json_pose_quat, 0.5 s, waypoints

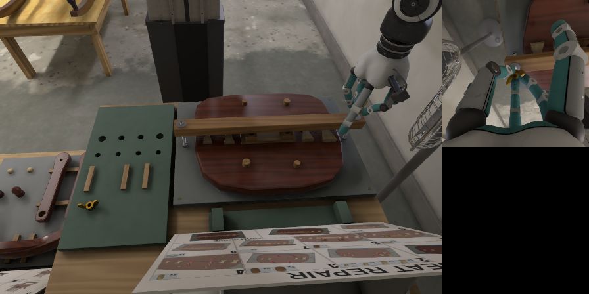R 503 434 979, 0 0 -100, -88 -48 0, 12, tips 0 -14 146, 88 -29 145, 8 11 146, -9 12 146, -89 -29 145. Base. Camera 958 70 1435, -61 4 -79, 6 100 1
{"arm": {"position": [0.503, 0.434, 0.979], "rotation": [0.002, -0.860, 0.510, -0.001], "gripper": 0.012, "thumb": [0.000, -0.014, 0.146], "index": [0.088, -0.029, 0.145], "middle": [0.008, 0.011, 0.146], "ring": [-0.009, 0.012, 0.146], "little": [-0.089, -0.029, 0.145]}, "base": [0.000, 0.000, 0.000]}

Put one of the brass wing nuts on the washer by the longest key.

{"arm": {"position": [0.503, 0.434, 0.971], "rotation": [-0.001, -0.860, 0.510, -0.001], "gripper": 0.000, "thumb": [0.000, -0.007, 0.142], "middle": [0.007, 0.008, 0.144], "ring": [-0.007, 0.005, 0.142], "little": [-0.088, -0.029, 0.146]}, "base": [0.000, 0.001, 0.001]}
